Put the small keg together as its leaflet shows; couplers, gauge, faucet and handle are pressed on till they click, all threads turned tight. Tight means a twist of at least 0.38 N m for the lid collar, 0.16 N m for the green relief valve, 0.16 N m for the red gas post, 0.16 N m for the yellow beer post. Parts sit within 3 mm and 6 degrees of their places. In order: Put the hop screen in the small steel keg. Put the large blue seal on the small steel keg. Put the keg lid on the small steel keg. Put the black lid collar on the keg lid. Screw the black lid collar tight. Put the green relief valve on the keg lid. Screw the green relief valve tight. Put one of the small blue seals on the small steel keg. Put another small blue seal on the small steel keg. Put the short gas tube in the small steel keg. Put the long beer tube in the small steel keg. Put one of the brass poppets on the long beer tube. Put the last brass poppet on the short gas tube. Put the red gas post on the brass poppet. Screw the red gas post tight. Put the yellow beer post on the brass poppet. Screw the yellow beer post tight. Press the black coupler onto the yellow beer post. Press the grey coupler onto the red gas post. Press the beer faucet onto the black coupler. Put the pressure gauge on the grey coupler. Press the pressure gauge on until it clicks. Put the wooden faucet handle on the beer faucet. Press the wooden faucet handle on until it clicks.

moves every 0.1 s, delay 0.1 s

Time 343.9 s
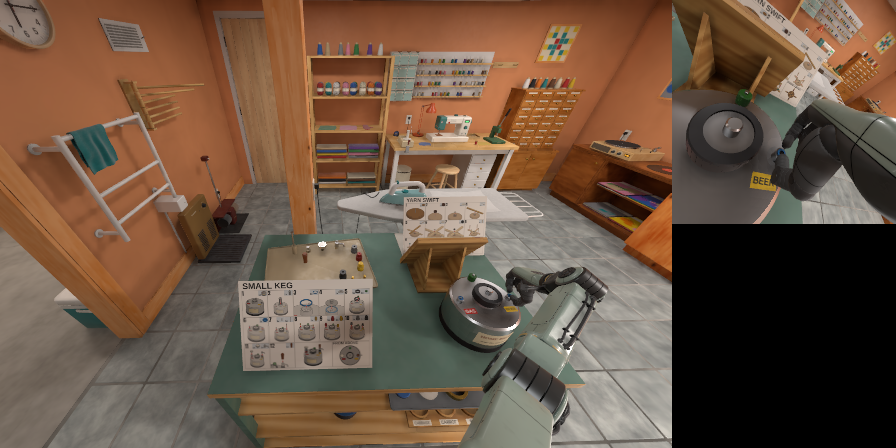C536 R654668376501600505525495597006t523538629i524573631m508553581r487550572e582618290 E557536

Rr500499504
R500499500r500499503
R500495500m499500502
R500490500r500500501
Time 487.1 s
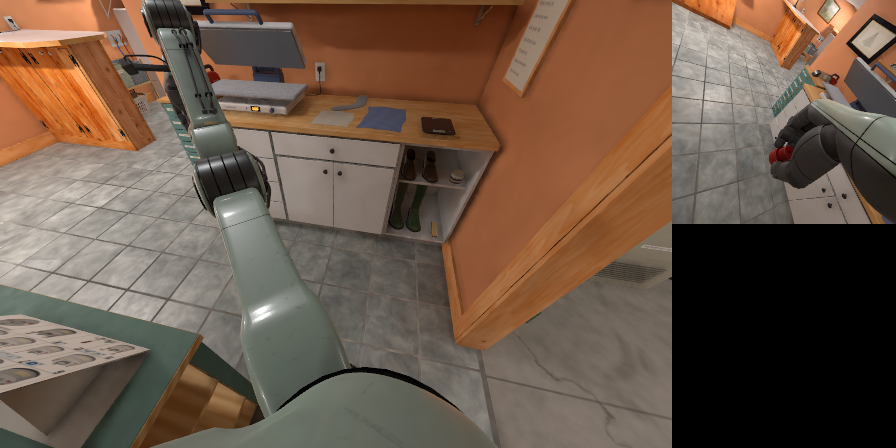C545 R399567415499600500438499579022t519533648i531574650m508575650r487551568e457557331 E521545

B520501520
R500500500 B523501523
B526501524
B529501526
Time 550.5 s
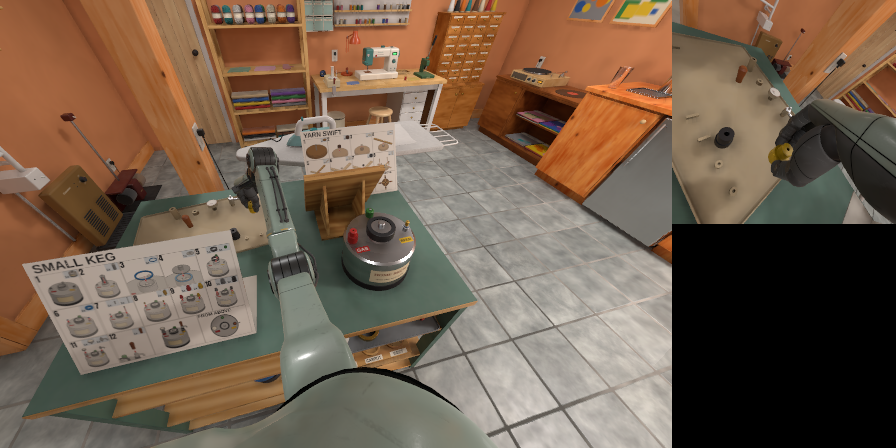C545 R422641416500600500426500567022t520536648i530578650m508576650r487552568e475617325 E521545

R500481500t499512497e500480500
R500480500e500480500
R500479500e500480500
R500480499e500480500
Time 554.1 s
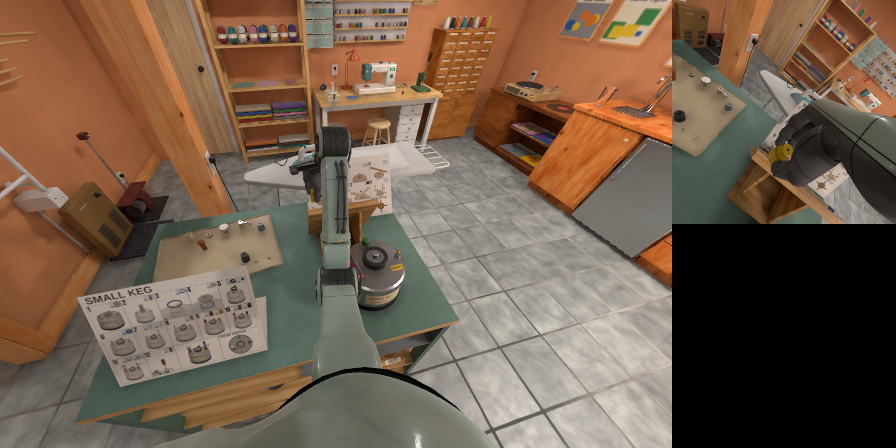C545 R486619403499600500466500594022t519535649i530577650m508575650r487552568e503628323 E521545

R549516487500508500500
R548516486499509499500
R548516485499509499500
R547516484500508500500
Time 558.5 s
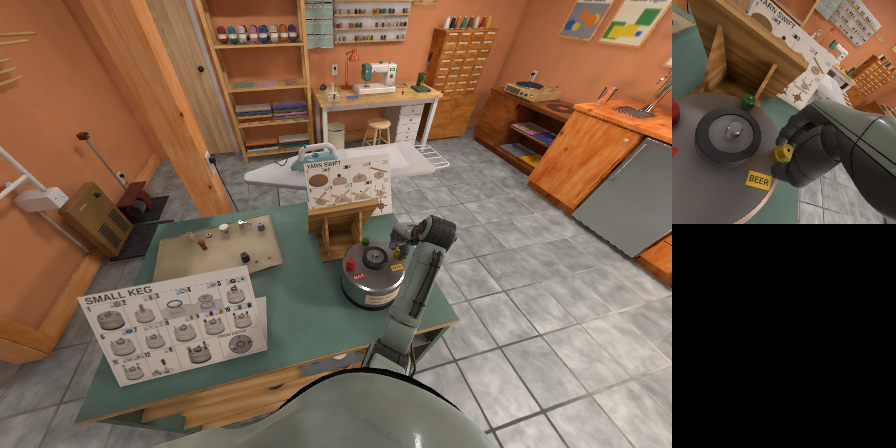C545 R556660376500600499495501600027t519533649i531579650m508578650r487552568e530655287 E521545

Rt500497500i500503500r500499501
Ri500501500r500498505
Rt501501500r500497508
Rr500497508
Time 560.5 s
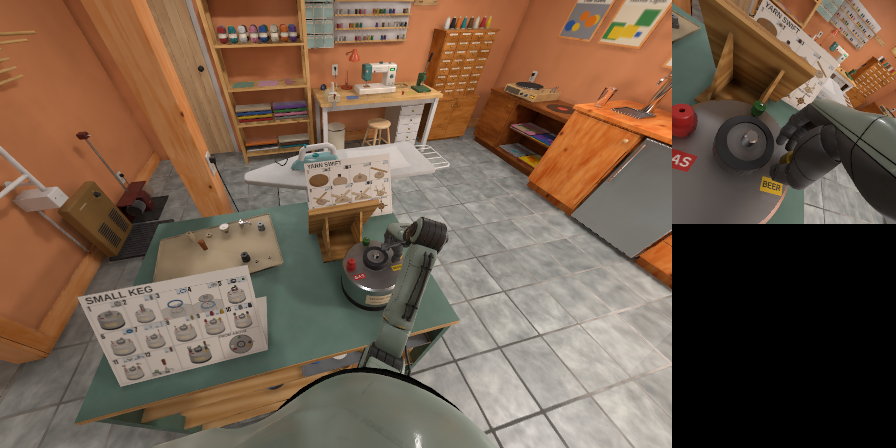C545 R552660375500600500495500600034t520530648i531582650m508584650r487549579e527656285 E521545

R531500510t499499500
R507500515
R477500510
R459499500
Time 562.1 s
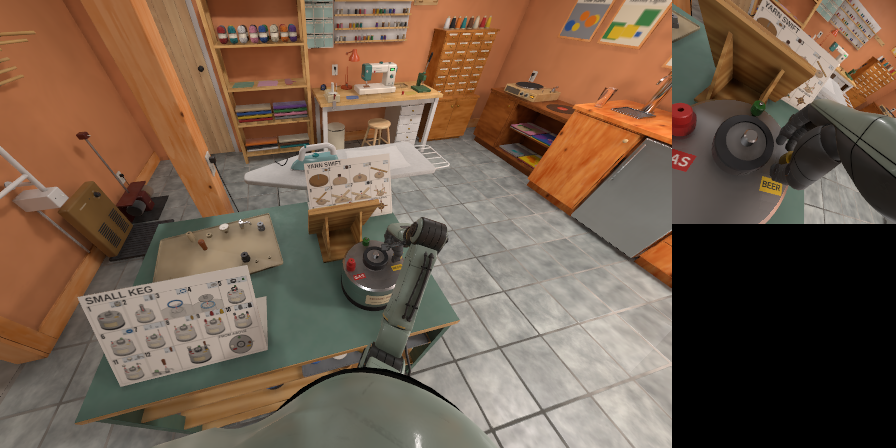C545 R552660375500600500495500600033t520531648i531582650m508584650r487549579e527656285 E521545

R531501509
R507500515t500499500
R477499510
R459499501
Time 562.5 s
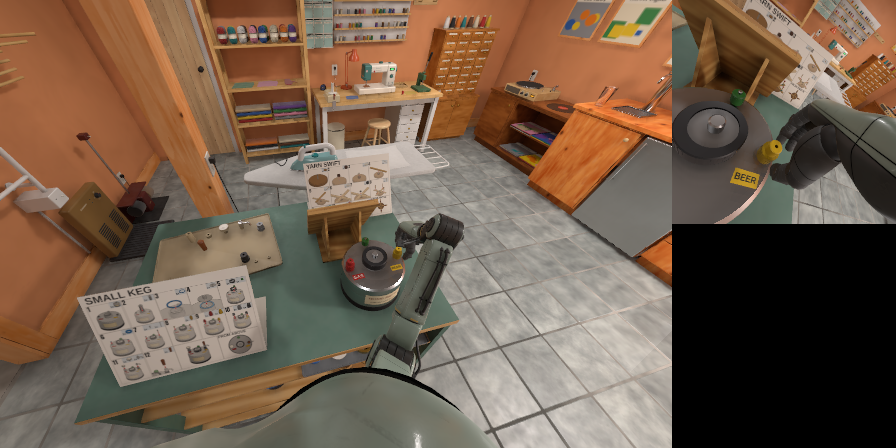C545 R559660379499600500495500600033t519530649i531582650m508583650r487549579e532653288 E521545

R469500490t503503500
R492500485t504506499
R523501490t501502500
R542501499
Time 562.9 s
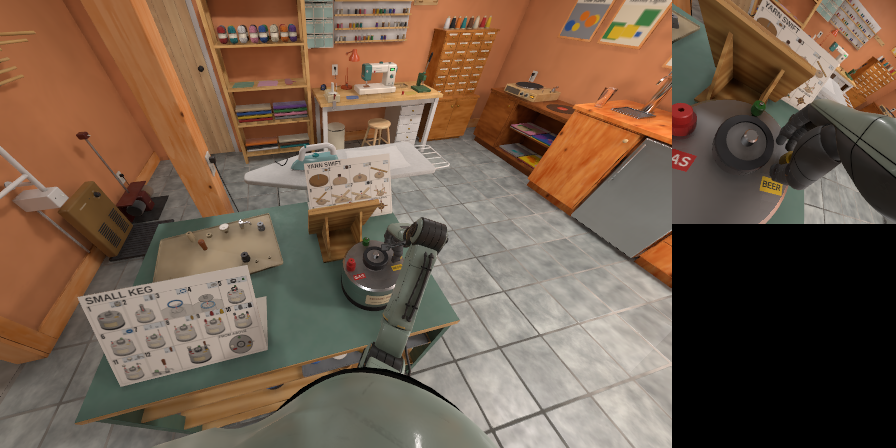C545 R552660375500600500495500600034t520530648i531582650m508584650r487549579e527656285 E521545

R531500509
R506500515
R477500511
R460499501
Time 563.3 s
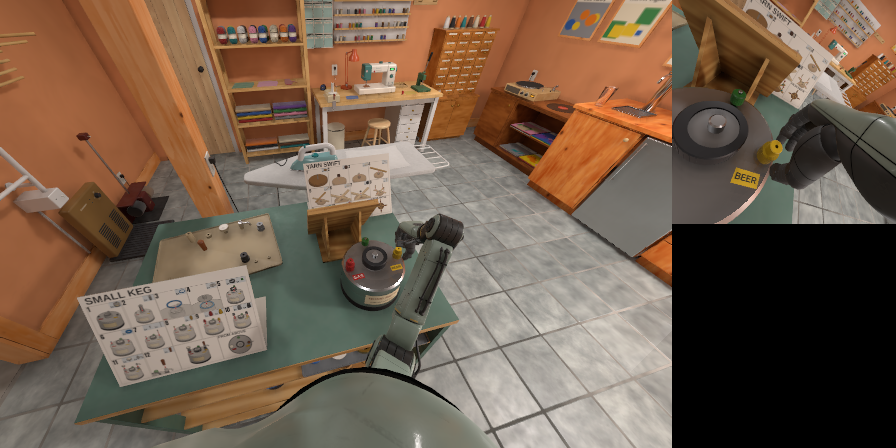C545 R559661379499600500495500600033t520530649i531582650m508583650r487549579e532653288 E521545

R469499490
R491500485t504506499
R522501490t501502500
R540501498
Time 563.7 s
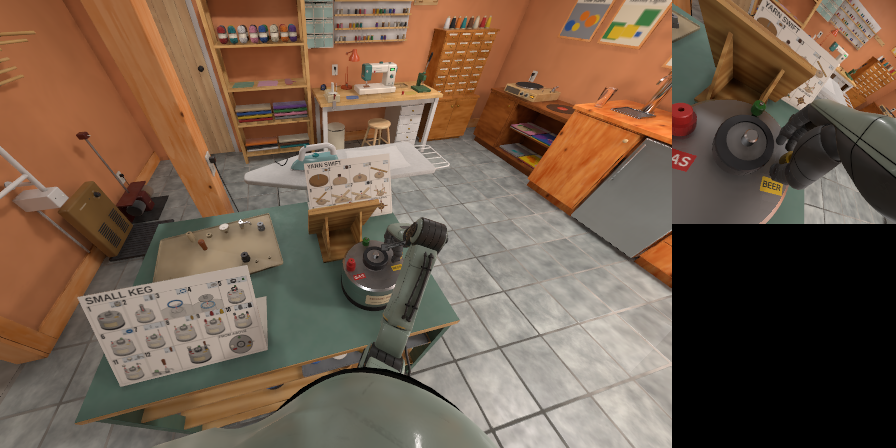C545 R552661375500600500495500600034t520530649i531582650m508584650r487549579e527656285 E521545

R521500504t499500500
R492500506
R484499505i500497500
Ri500499500
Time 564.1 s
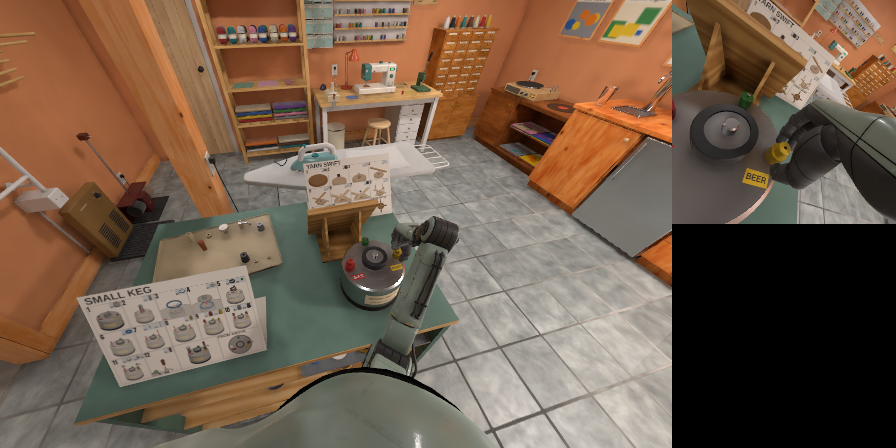C545 R556661377499600500495500600033t519531649i531582650m508583650r487549579e530655286 E521545

R500500500
hold
hold
hold
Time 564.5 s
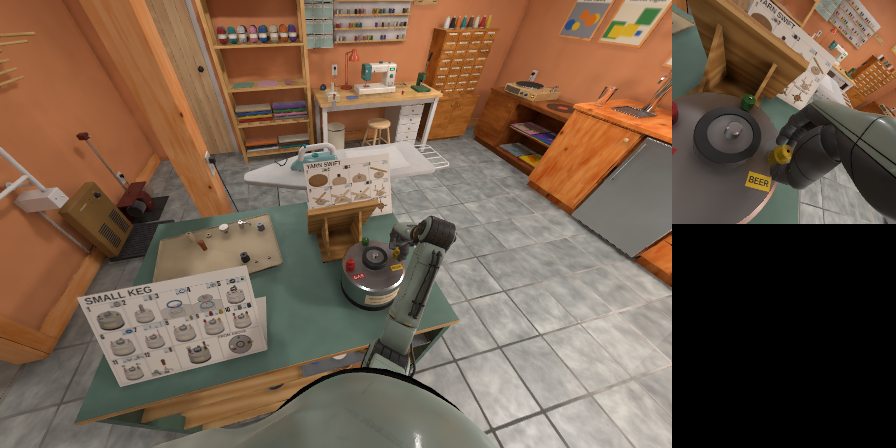C545 R556661377500600500495500600033t519530649i531582650m508583650r487549579e529655287 E521545

hold
R499500500
hold
hold
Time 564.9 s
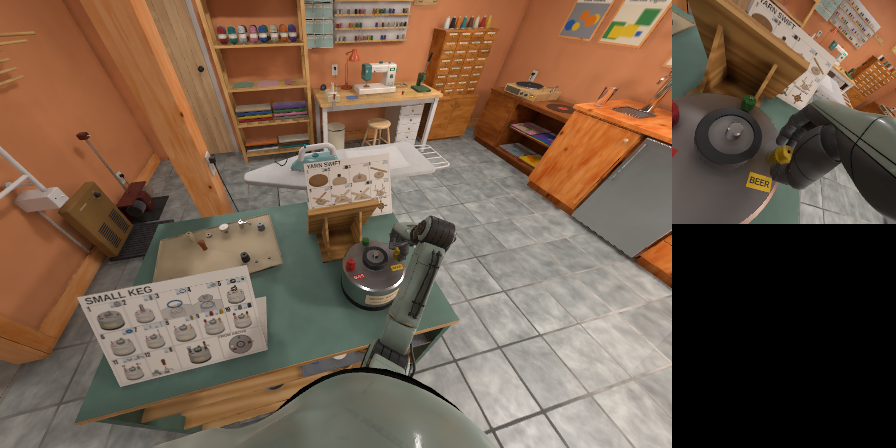C545 R555661377500600500495500600033t519530649i531582650m508583650r487549579e529655287 E521545

hold
R510500506
R516500510
R494499506t500501500
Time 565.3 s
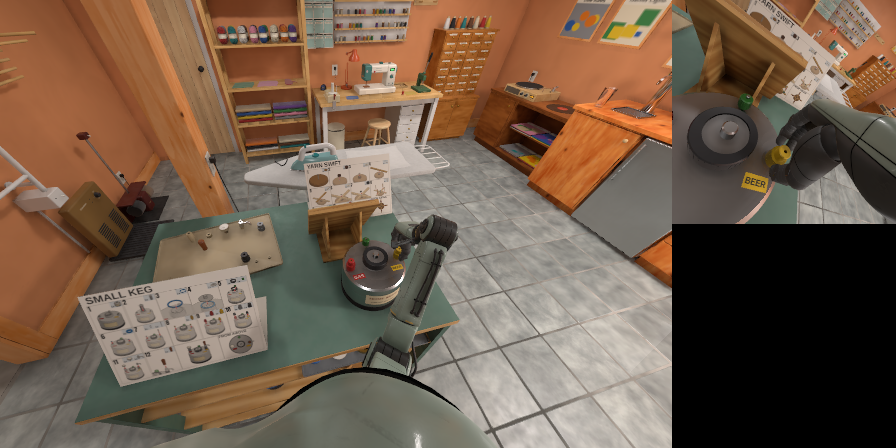C545 R559661379500600500495500600035t519528649i531582650m508583650r487549579e531654288 E521545

R467500499
R469500490t504504500
R489500485t505507499
R521500490t501502499
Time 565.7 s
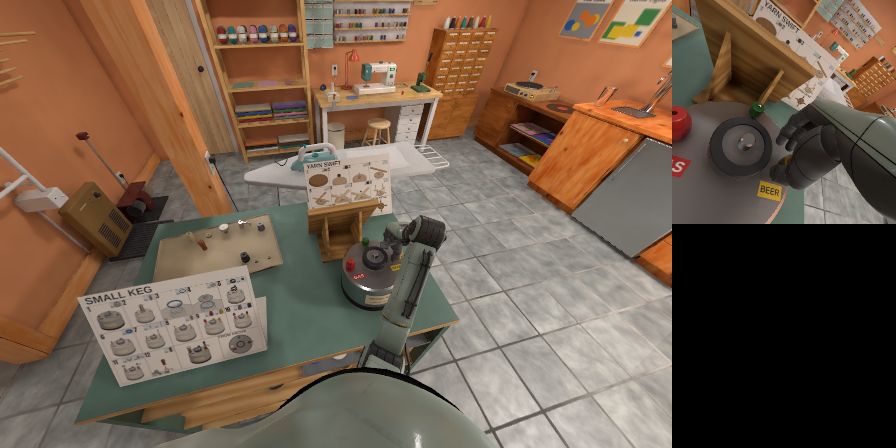C545 R550660377500600500495500600034t519529649i531582650m508583650r487549579e528656286 E521545

R542501499
R532500509t499499500
R507500515
R476499511
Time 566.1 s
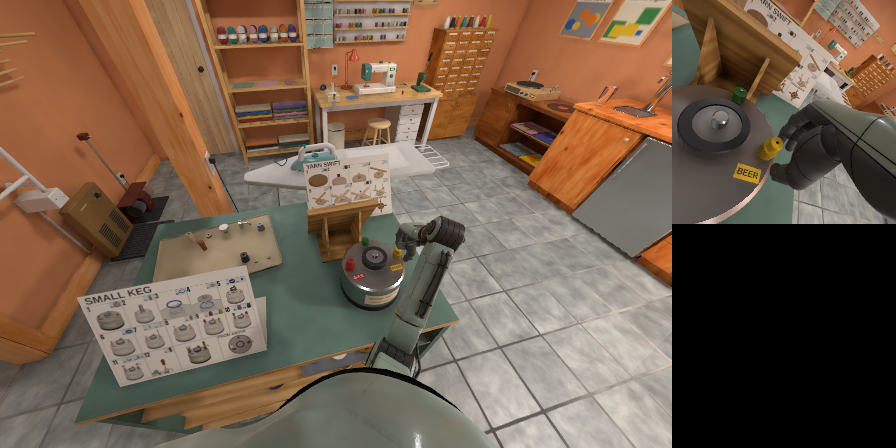C545 R561661378499600500495500600033t520530648i531582650m508583650r487549579e531654287 E521545

R459499501
R469500490
R492500485t505507500
R522500490t501502500
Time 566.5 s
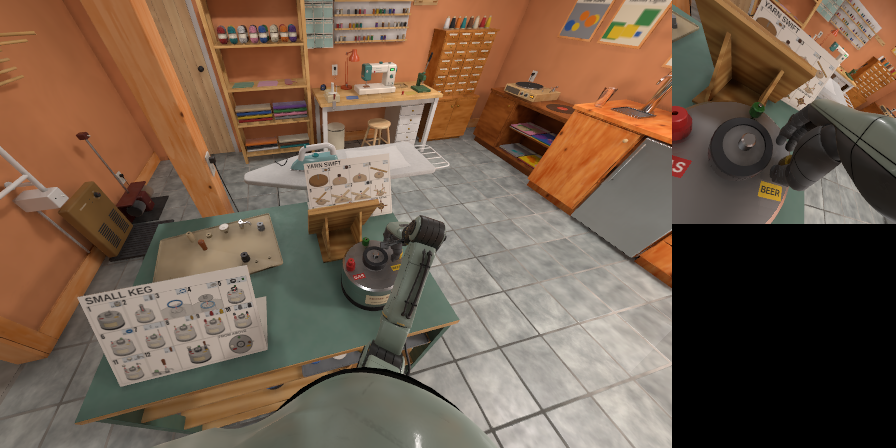C545 R550661377500600500495500600034t519529649i531582650m508583650r487549579e527656286 E521545

R541501499
R531501509
R507500515
R476499511
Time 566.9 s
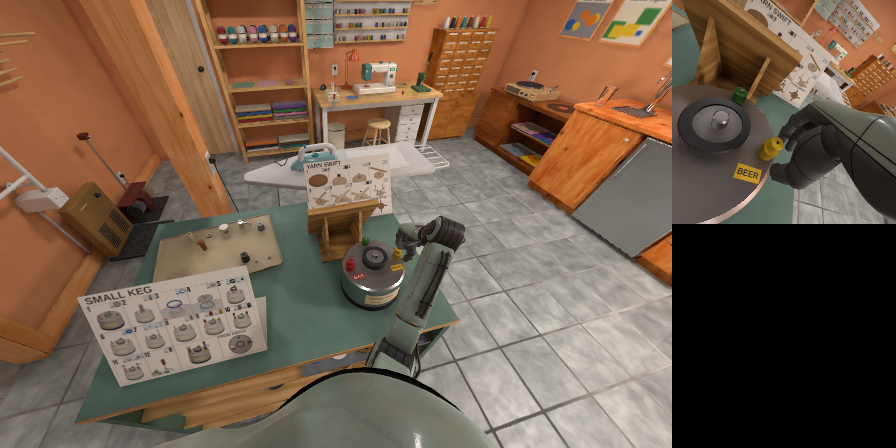C545 R561661378499600500495500600033t520530649i531582650m508583650r487549579e532654287 E521545

R459499501
R469500490
R491500485t505507499
R522500490t501502500
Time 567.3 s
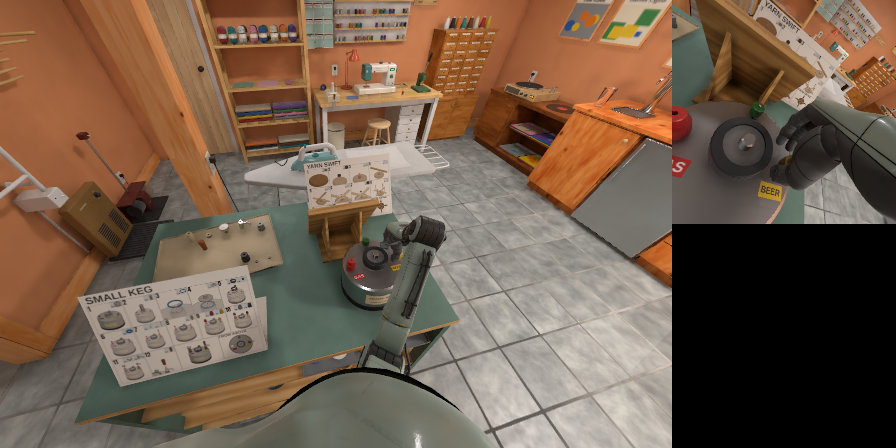C545 R550661377500600500495500600034t519529649i531582650m508583650r487549579e527656286 E521545

R542501499
R531501509t499499500
R506500515
R476499511
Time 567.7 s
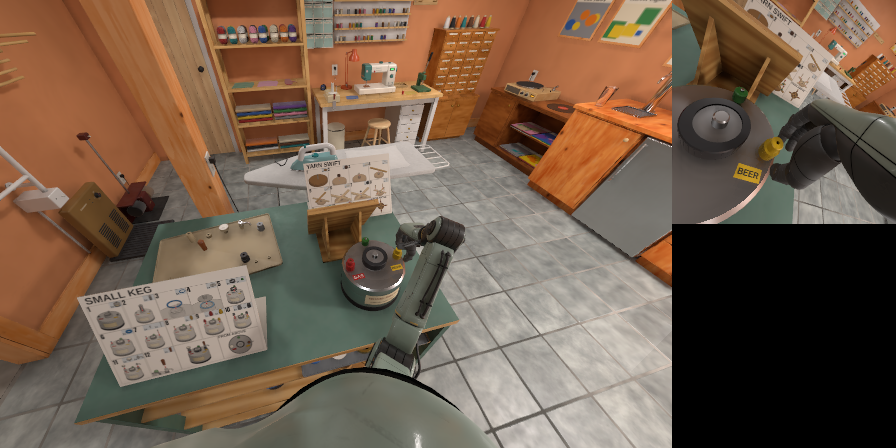C545 R561661378499600500495500600033t520530649i531582650m508583650r487549579e531654287 E521545

R459499501
R469500490t504504500
R492500485t505507500
R523500490t501502500
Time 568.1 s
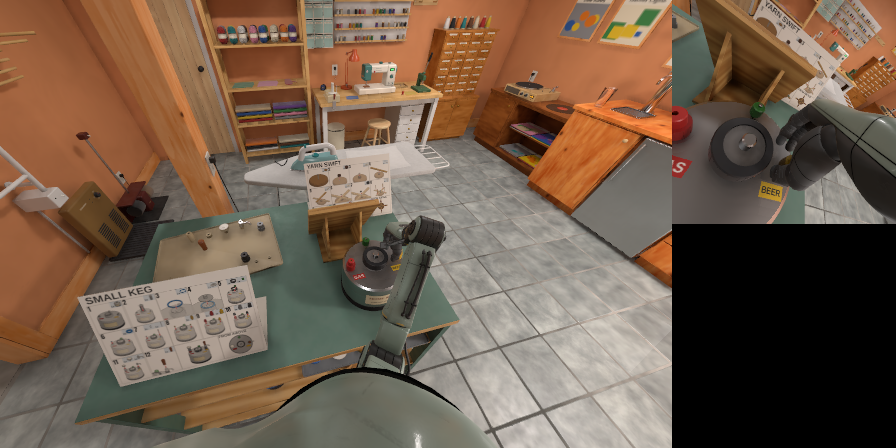C545 R550661377500600500495500600034t519529649i531582650m508583650r487549579e527656286 E521545

R542501499
R531501509
R506500515
R476499511
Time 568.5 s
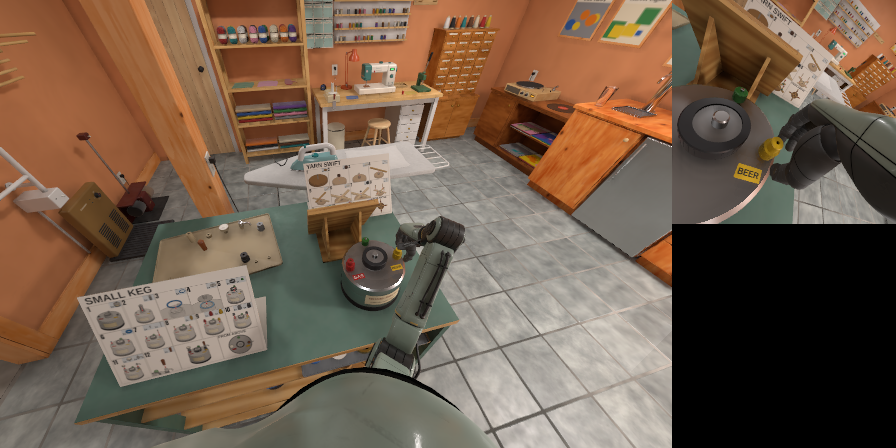C545 R561661378499600500495500600033t520530649i531582650m508583650r487549579e531654287 E521545

R459499501
R469500490
R492500485t505507499
R523500490t501502500
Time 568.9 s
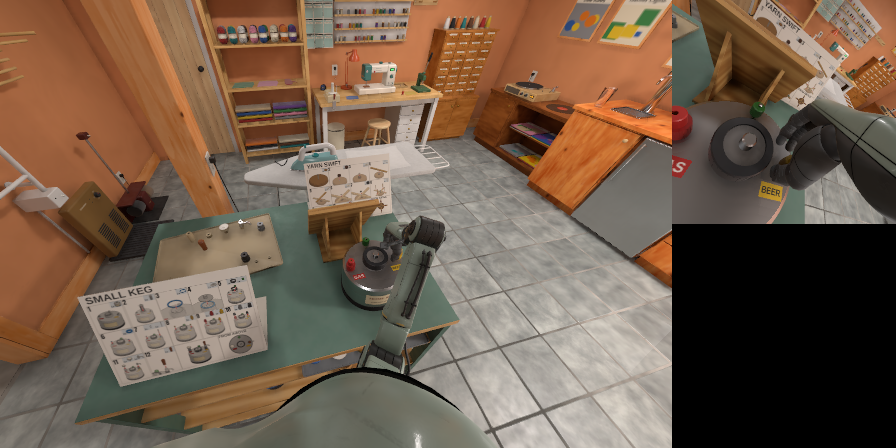C545 R550661377500600500495500600034t519529649i531582650m508583650r487549579e527656286 E521545

R542501499
R531501509t499499500
R506500515
R476499511
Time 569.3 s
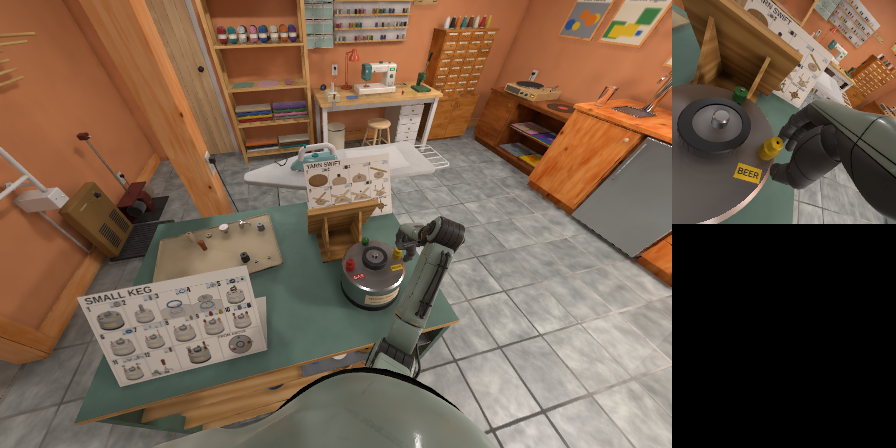C545 R561661378499600500495500600033t519530649i531582650m508583650r487549579e531654287 E521545

R461499502
R480500495t505504500
R508500493t505507500
R514500495t501502500
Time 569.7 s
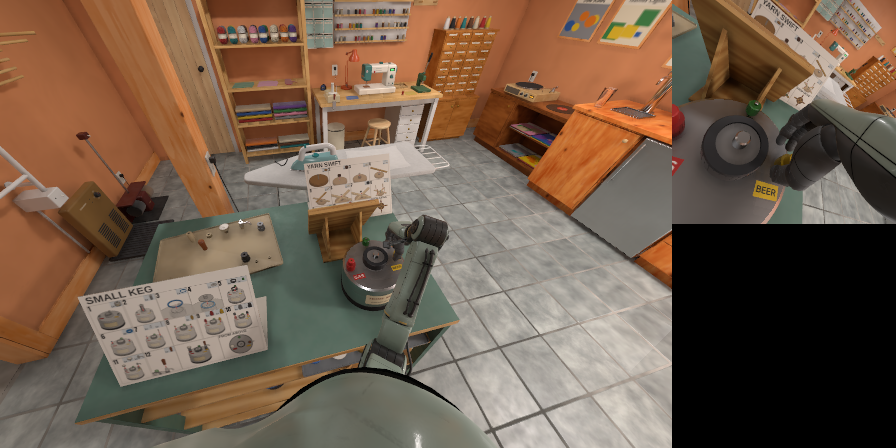C545 R553661378500600500495500600034t519529649i531582650m508583650r487549579e529655287 E521545

R507500498
hold
R498500500
hold
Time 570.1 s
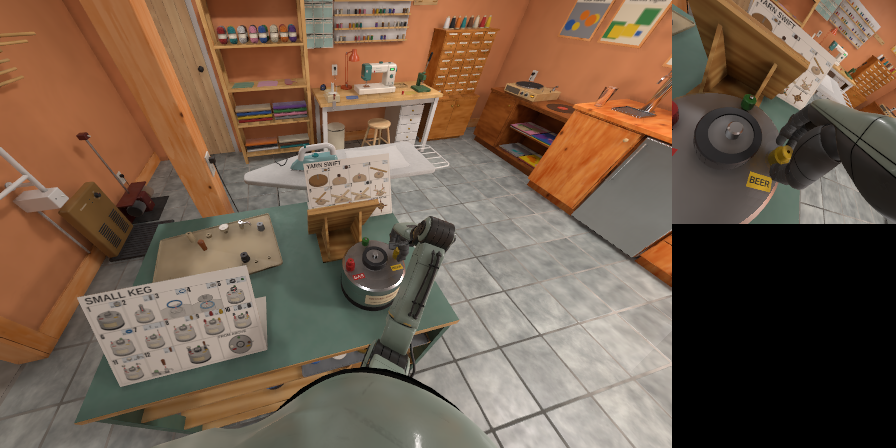C545 R556661377500600500495500600033t520530649i531582650m508583650r487549579e529655286 E521545

hold
R502500500
hold
R500500500
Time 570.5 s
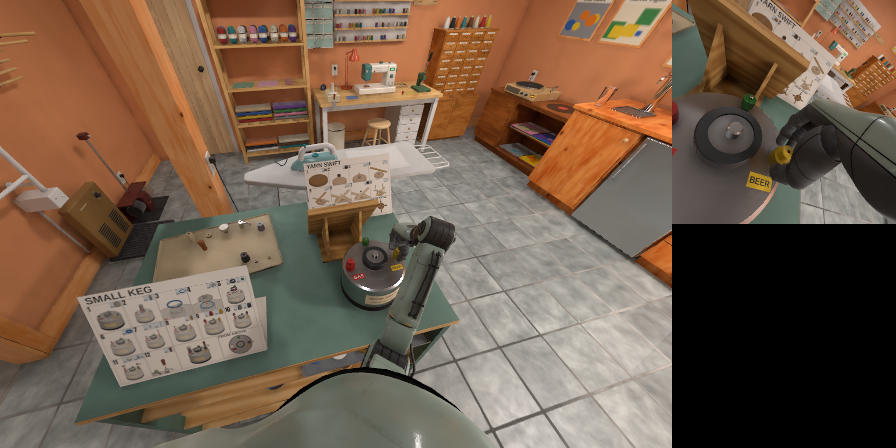C545 R556661377500600500495500600033t520530649i531582650m508583650r487549579e529655286 E521545

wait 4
R500500500
hold
hold
R489500495
R483500491
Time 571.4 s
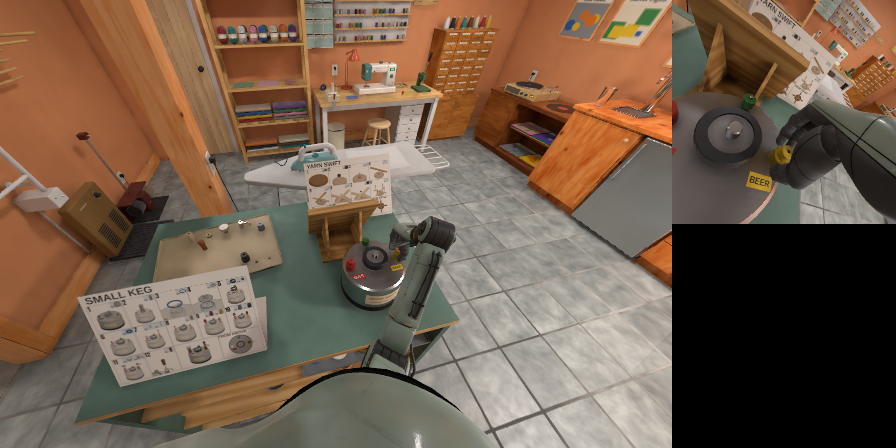C545 R556661377500600500495500600033t520530649i531582650m508583650r487549579e529655286 E521545

R507500494
R534500501
R531500510m500496500
R509500515
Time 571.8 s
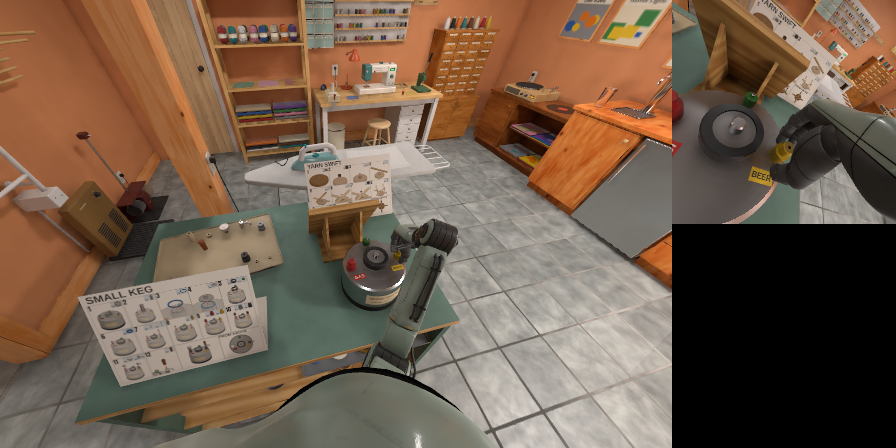C545 R559661375500600500495500600035t520530649i531585650m508583650r487549579e532655286 E521545

R478500510
R459499501
R469499490m500501500
R492500485t504506500
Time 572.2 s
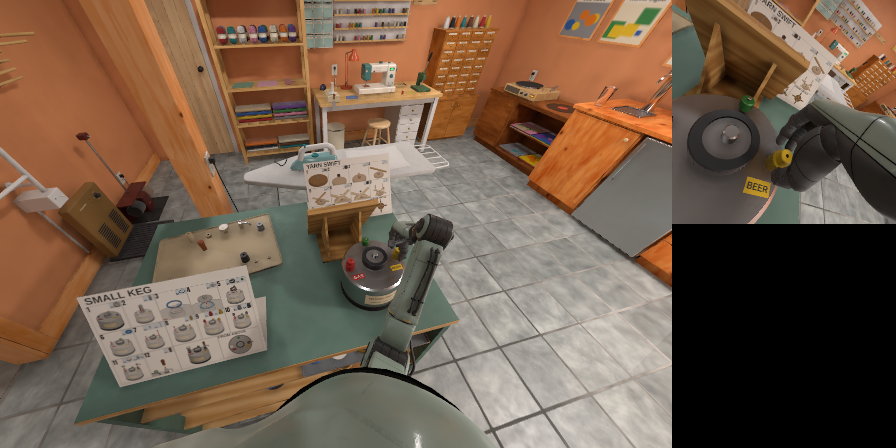C545 R553661379500600500495500600038t516525649i531582650m508582650r487549579e528655287 E521545

R523501490t501502500
R542501499
R531500510m500496499
R506500515
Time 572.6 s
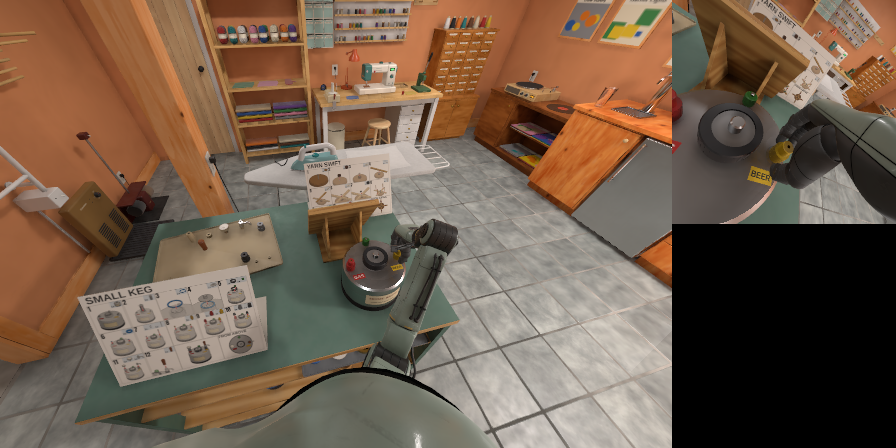C545 R559661375500600500495500600035t520531649i531585650m508584650r487549579e531655285 E521545

R477500510m500499500
R460499501
R469499490
R492500485t504506499
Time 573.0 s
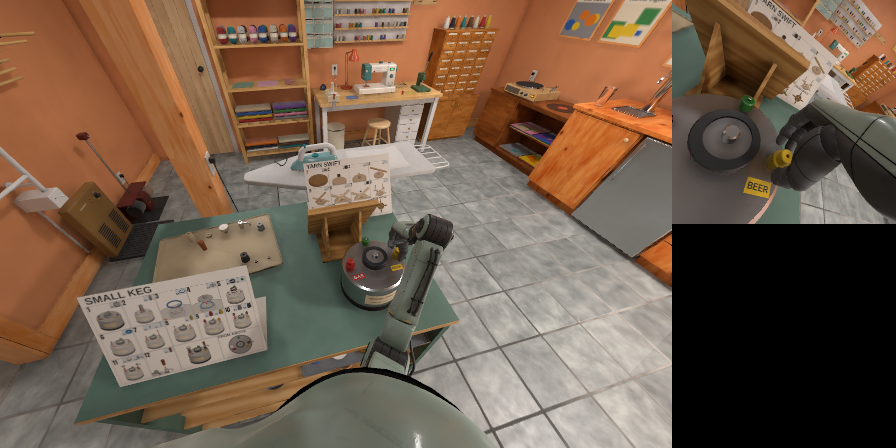C545 R553661379500600500495500600038t516525649i531582650m508582650r487549579e528655287 E521545

R523501490
R542500500t500500499
R531500509t499499500
R506500515
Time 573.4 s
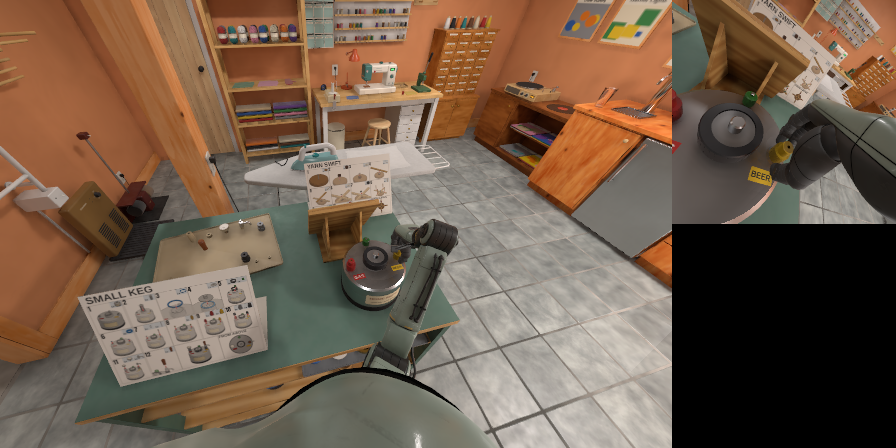C545 R559661375500600500495500600034t520531648i531584650m508583650r487549579e531655286 E521545

R477500510
R460499501
R469500490t504503500
R492500485t505507500
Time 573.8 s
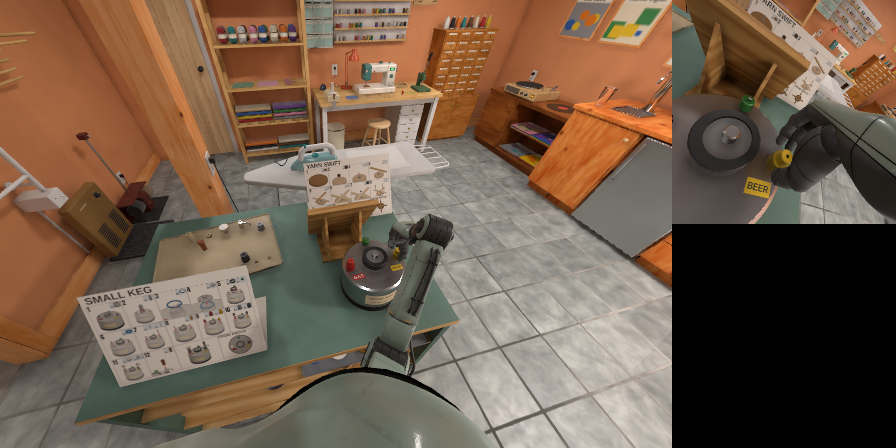C545 R553661379500600500495500600038t516525649i531582650m508582650r487549579e528655287 E521545

R523501490t501502500
R541500499
R531500509m500497499
R507500515
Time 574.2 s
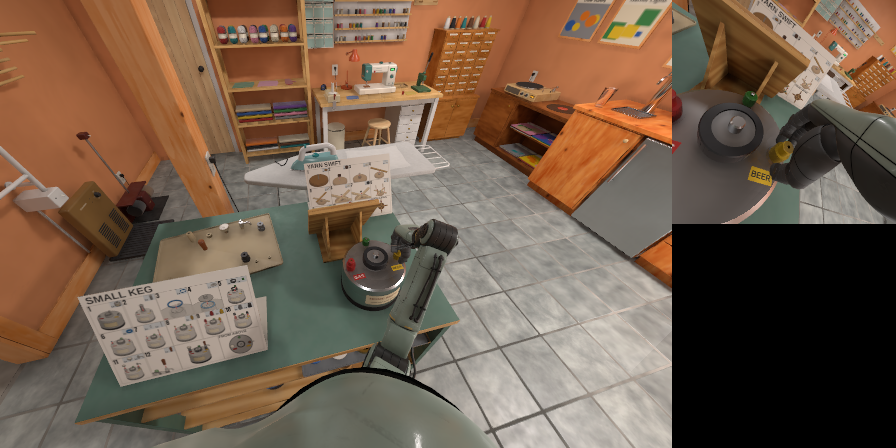C545 R559661375500600500495500600034t520531649i531585650m508583650r487549579e531655285 E521545

R477500510
R459499501
R469499490
R492500485t505506500
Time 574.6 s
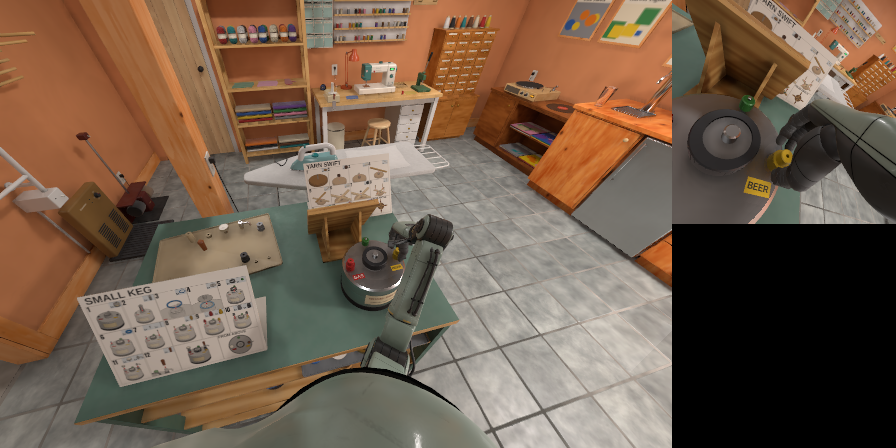C545 R553662379500600500495500600038t516525649i531582650m508582650r487549579e528655287 E521545

R523501490t501502500
R542501500
R531501509t499499500m499497499
R506500515
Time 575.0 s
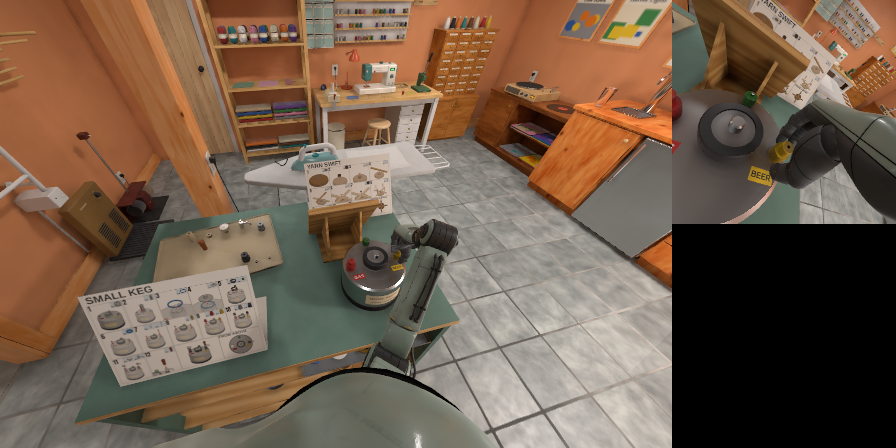C545 R559662375500600500495500600034t520531649i531584650m509583650r487549579e531655285 E521545

R477499511
R459499501
R469500489t504503500
R492500484t505507499
